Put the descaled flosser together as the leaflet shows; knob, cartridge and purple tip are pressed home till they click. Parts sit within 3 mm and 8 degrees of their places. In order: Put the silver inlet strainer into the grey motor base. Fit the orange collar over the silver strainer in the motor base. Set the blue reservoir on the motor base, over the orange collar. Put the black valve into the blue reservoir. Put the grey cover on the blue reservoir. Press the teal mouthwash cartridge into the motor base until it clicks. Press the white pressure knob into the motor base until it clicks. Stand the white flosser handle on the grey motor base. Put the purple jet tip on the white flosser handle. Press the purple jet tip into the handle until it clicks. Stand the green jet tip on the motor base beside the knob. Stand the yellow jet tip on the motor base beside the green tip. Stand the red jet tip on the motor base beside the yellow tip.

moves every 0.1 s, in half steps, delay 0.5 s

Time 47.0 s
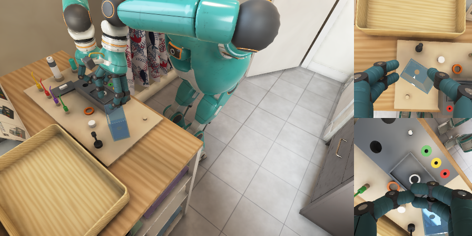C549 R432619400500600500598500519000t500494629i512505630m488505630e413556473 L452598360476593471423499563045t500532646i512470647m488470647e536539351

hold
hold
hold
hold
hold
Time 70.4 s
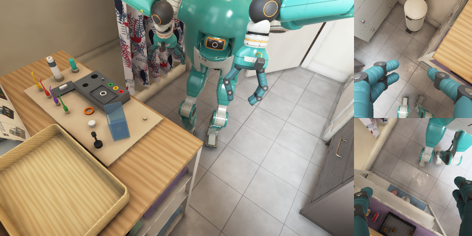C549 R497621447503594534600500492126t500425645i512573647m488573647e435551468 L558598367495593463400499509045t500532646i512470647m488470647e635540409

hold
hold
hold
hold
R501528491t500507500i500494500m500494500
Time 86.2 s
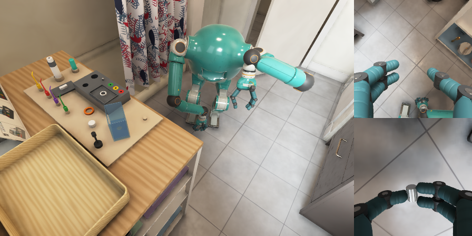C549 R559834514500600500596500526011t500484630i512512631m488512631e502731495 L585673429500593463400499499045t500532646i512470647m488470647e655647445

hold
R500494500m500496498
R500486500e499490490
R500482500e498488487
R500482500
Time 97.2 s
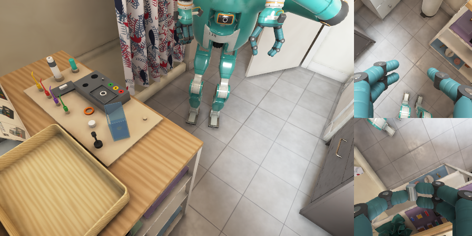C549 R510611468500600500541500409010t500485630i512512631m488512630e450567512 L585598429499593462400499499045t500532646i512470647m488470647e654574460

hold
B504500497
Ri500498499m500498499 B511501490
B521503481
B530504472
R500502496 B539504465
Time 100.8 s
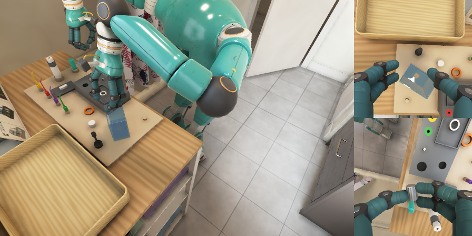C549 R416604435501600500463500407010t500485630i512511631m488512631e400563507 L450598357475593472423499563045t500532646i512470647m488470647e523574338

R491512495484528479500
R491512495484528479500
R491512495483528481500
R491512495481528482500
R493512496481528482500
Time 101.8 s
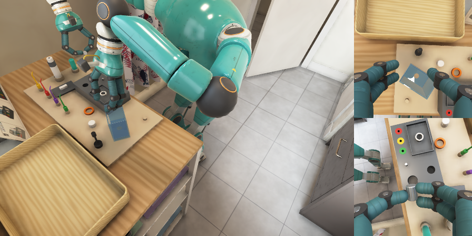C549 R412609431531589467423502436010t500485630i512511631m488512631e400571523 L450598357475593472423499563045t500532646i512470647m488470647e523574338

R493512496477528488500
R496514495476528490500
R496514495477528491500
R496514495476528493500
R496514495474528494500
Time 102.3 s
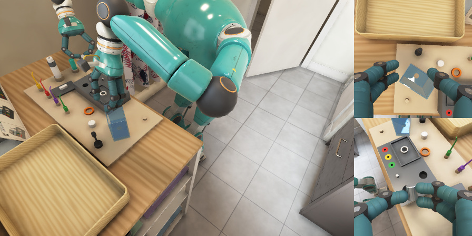C549 R410613429530574440409504460010t500485630i512511631m488512631e405574539 L450598357475593472423499563045t500532646i512470647m488470647e523574338

R496514495474526496500
R496512495479522497500
R496508495485518498500
R495508497487516499500
R497506498487514499500
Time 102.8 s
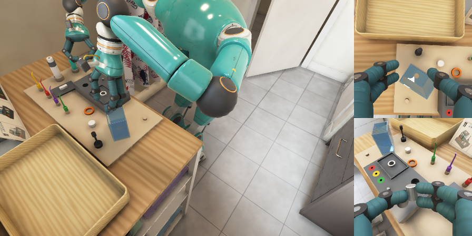C549 R409616428516556419401506484010t500485630i512511631m488512631e411573549 L450598357475593472423499563045t500532646i512470647m488470647e523574338

R498506499491510499500
R498504499493508500500
R499504497493508500500e499512502
R502504497495508501500
R499502497493508500500t500503498i500498498m500499500
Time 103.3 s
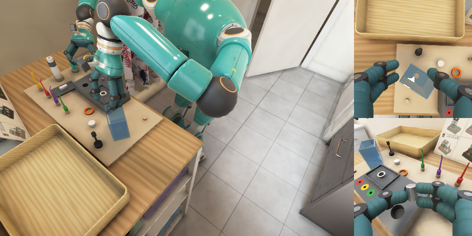C549 R407618426503543410400507499010t500485630i512511631m488512631e412572551 L450598357475593472423499563045t500532646i512470647m488470647e523574338

R498502499493508500500
R499502497493506500500
R499502497493506500500
R498506496490512501500
R499510495485518502500
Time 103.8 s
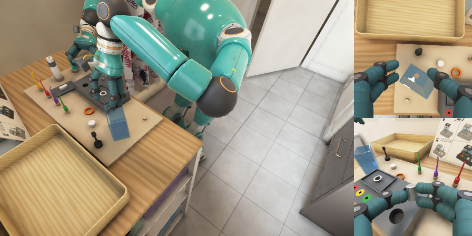C549 R408619426497537407400507506010t500485629i512511631m488512631e412576552 L450598357475593472423499563045t500532646i512470647m488470647e523574338

R498514496480522502500e518634513
R498514496477524503500e536668505
R498518499476524505500e556676496
R500524500484520504500e556638491
R500524500492512502500e546588490
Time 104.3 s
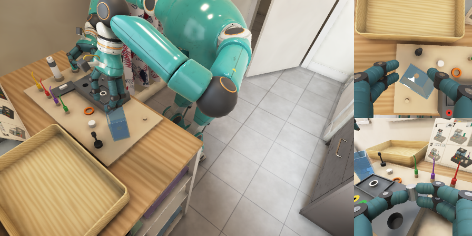C549 R407620425489530405401507514010t500485629i512512630m488512631e413586554 L450598357475593472423499563045t500532646i512470647m488470647e523574338

R501514498496504502500e525542494
R501506498497502501500e508512498
hold
Rt500502499i500498500m500497499
R500502500
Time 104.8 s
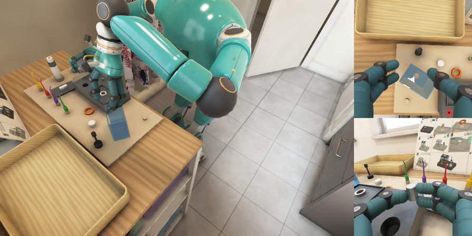C549 R406624425469512406406508532010t500485629i512512630m488512631e423625555 L450598357475593472423499563045t500532646i512470647m488470647e523574338

R501508498
R501516498
R503518499
R502516501
R500512500
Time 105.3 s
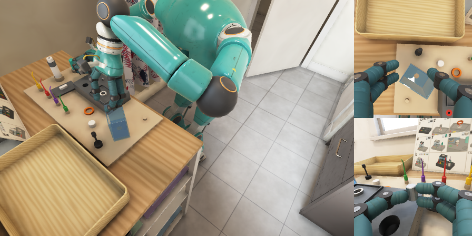C549 R406626425468511406406508533010t500485629i512512631m488512631e426630554 L450598357475593472423499563045t500532646i512470647m488470647e523574338

R498510499
R497512501
R499514502
hold
R497514501504500498500
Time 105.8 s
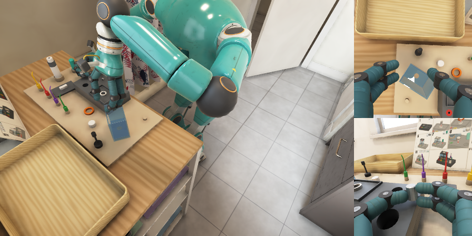C549 R406629424468510406406508533010t500485629i512512631m488512631e428633554 L450598357475593472423499563045t500532646i512470647m488470647e523574338

hold
hold
R497504501
R496494502
R496490502501510498500
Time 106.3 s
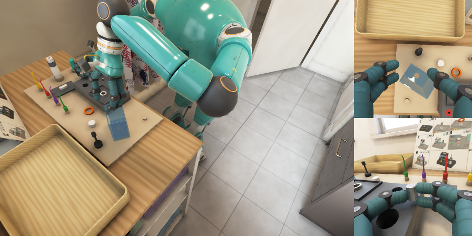C549 R406629424468510406406508533010t500485629i512512631m488512631e429634554 L450598357475593472423499563045t500532646i512470647m488470647e523574338

R499490502498520499500t500502499m500498498
R502498501498522499500i500499499
R502504501500522500500
R502506501500514500500
R501508498
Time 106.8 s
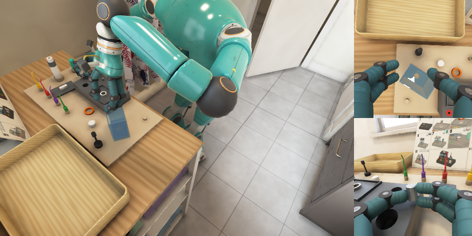C549 R406629425467512406406508534010t500485629i512512631m488512631e427632554 L450599357475593472423499563045t500532646i512470647m488470647e523574338

R500508500
R500508500
hold
hold
hold
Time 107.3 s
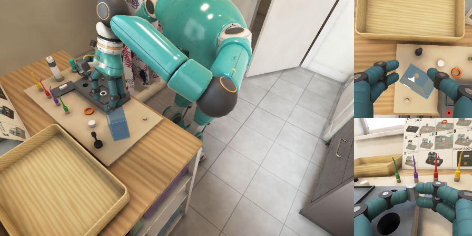C549 R406629425452511413413509549010t500485629i512512630m488512631e434644548 L450598357475593472423499563045t500532646i512470647m488470647e523574338

R500502500
R500504500
R501504498
R501504498
hold
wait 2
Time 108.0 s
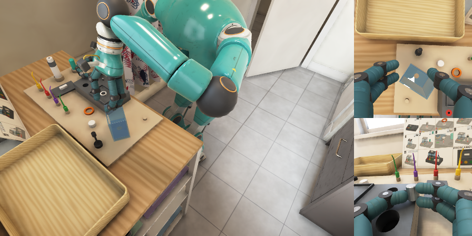C549 R406630425453511413413509548010t500485629i512512630m488512631e435645548 L450598357475593472423499563045t500532646i512470647m488470647e523574338

Rt500501500m500499500
Rt500501500i500499500m500499500
Rt500498500i500502500m500502500
Rt500497500i500503500m500503500
Rt500495500i500505500m500505500
Rt500492500i500510500m500510500
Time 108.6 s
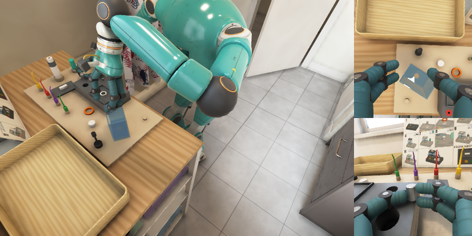C549 R406631425453511413413509548010t500485629i512512630m488512631e435645548 L450598357475593472423499563045t500532646i512470647m488470647e523574338

Rt500494500
hold
hold
hold
hold
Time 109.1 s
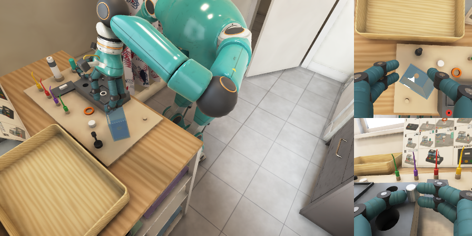C549 R406631425453511413413509548017t500481630i512515630m488516631e435645548 L450598357475593472423499563045t500532646i512470647m488470647e523574338

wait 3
R500474500i500501500
R500452500502500501500
R500454500507494497500e444448500
R497468501513488494500
R497480501518482492500
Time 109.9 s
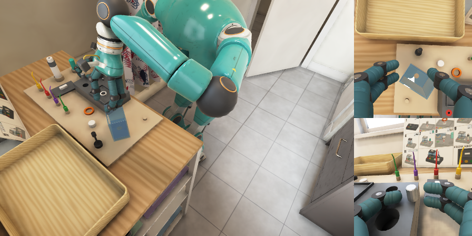C549 R406631425453511413413509548030t500476630i512523631m488523631e435645548 L450598357475593472423499563045t500532646i512470647m488470647e523574338

R498488499524476491500
R497494501526474492500
R497496501527474493500
R499496502527476493500
R499496502527476493500
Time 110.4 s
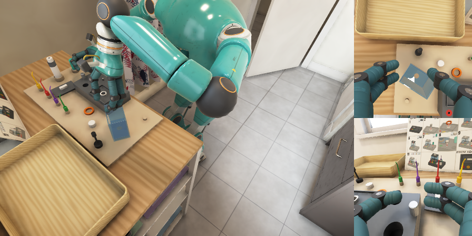C549 R406622425461521410409508542030t500476630i512524631m488523631e421629549 L450598357475593472423499563045t500532646i512470647m488470647e523574338

R499496502529476494500
R497496501528476496500
R499498502528476496500
R502498501529474498500
R503498499528474500500
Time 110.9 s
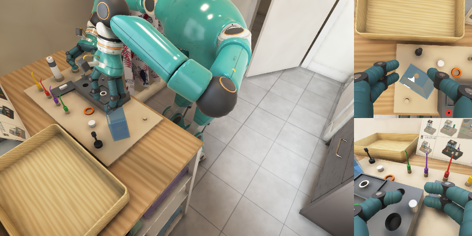C549 R406621425484545412402506521030t500476630i512524631m488523631e411595551 L450598357475593472423499563045t500532646i512470647m488470647e523574338

R503498499528474500500
R502498501530474501500
R500498500528474503500
R501500498527476505500
R501500498526476506500
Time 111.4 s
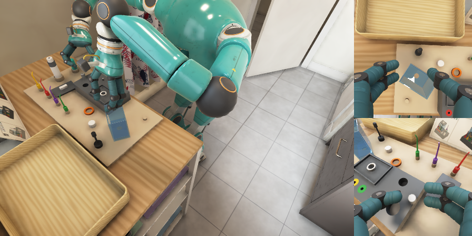C549 R406621425503567426400504500030t500476630i512524631m488523631e406587544 L450598357475593472423499563045t500532646i512470647m488470647e523574338

R501500498527476509500
R501500498527476509500
R501500498526476511500
R501500498525476513500
R501500498525476513500
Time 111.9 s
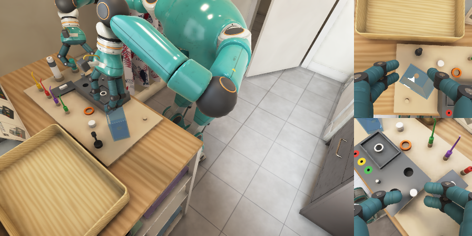C549 R407621426515582445402504479030t500476630i512524631m488523631e401589533 L450598357475593472423499563045t500532646i512470647m488470647e523574338

R501502498525476513500
R502502497524476514500
R502502497523476516500
R503502499520476517500e501480454
R503504499519478516500e503474464
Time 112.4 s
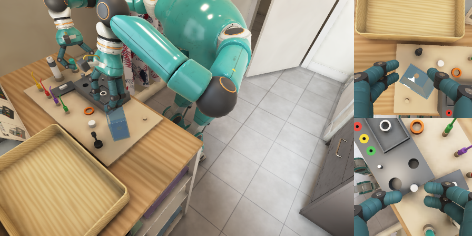C549 R407621426515595473411502455030t500476630i512524631m488523631e397587514 L450598357475593472423499563045t500532646i512470647m488470647e523574338

R501512498513486513500
R501520498508492507500e501492491
R500516500e500496500
Re500498504
R500502500500500500500
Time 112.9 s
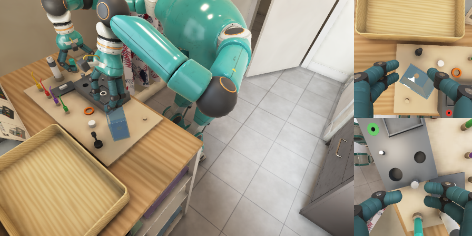C549 R407622426506600494421501438030t500476630i512524631m488523631e397584503 L450598357475593472423499563045t500532646i512470647m488470647e523574338

hold
hold
hold
R502514501t500505500i500495500m500495500
R503526499
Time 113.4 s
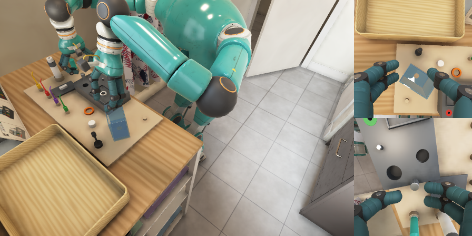C549 R407625426501600500425501434030t500476630i512524631m488523631e397582500 L450598357475593472423499563045t500532646i512470647m488470647e523574338

R501530498i500495500
R501524498t500501499i500499499m500499499
R500514500t500501500i500499500m500499500
Rt500499499m500498499
Rt500500499i500497499m500497499
Rt500501500i500499500m500500501
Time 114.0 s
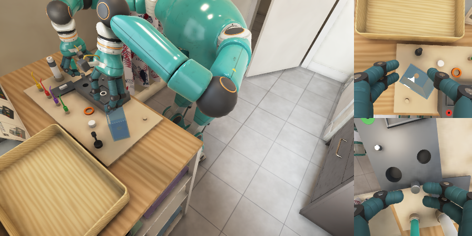C549 R408629426501600500425501434023t500480630i512520631m488519631e397584500 L450598357475593472423499563045t500532646i512470647m488470647e523574338

Rt500504501i500496501m500497501
Rt500504501i500496501m500496501
Rt500504500i500495500m500495499
Rt500504500i500495500m500494500
Ri500495500m500495500
Rt500503500i500495500m500495500
